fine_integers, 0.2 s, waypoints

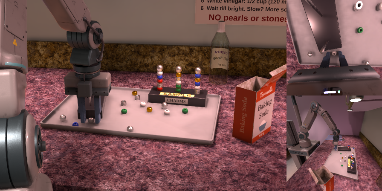R 509 -8 22, 0 0 -100, 4 -100 0, 27. Base. Camera -440 -298 494, 91 14 -39, 15 -99 -1
50949,-821,2157,31394,604,-10,2746,0,0,0

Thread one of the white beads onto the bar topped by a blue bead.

50949,-821,1757,31413,618,41,2746,6,0,-3
